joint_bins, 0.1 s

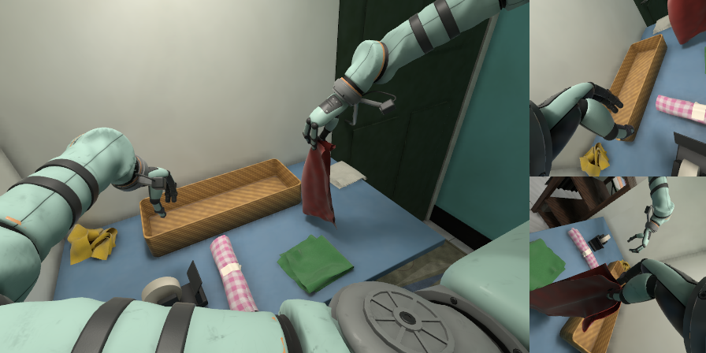R joints 154 39 -140 99 16 28 76, 520 16 1065, 31 4 -95, 0 100 5, 0, tips 14 35 105, 19 44 106, 3 38 105. L joints 95 95 -83 97 126 -57 5, 550 366 1008, 0 -1 -100, -87 50 0, 35, tips 13 -16 104, 18 -63 106, 4 -63 105. Torso joints 197. Base. Camera 37 341 1370, 77 -31 -56, -42 -90 -8

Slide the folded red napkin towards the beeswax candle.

128 129 128 129 128 128 128 0 128 128 128 128 128 128 128 128 128 128 128 128 129 127 128 129 110 128 128 128 128 128 128 128 128 128 128 138 144 128
